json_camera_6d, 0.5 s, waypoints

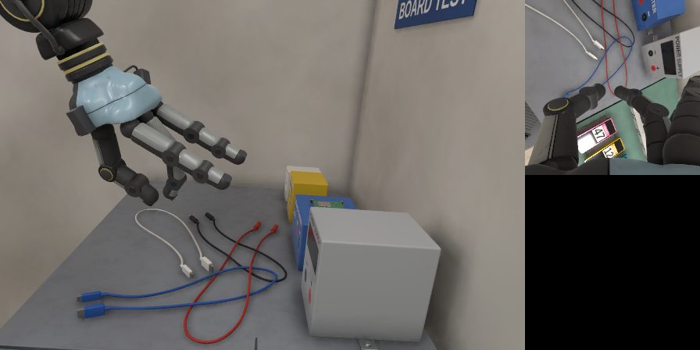R -146 19 572, 37 83 42, 89 -18 -42, 14, tips 0 -24 175, 30 121 161, 0 13 176, -30 121 161. Camera 378, 7 -95 -29
{"arm": {"position": [-0.146, 0.019, 0.572], "rotation": [0.274, -0.532, 0.801, 0.888, -0.181, -0.424], "gripper": 0.014, "thumb": [0.000, -0.024, 0.175], "index": [0.030, 0.121, 0.161], "middle": [0.000, 0.013, 0.176], "ring": [-0.030, 0.121, 0.161]}}

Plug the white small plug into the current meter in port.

{"arm": {"position": [-0.138, 0.052, 0.625], "rotation": [-0.200, -0.403, 0.893, 0.971, -0.201, 0.127], "gripper": 0.019, "thumb": [0.000, -0.022, 0.176], "index": [0.030, 0.125, 0.157], "middle": [0.000, 0.020, 0.178], "ring": [-0.030, 0.125, 0.157]}}
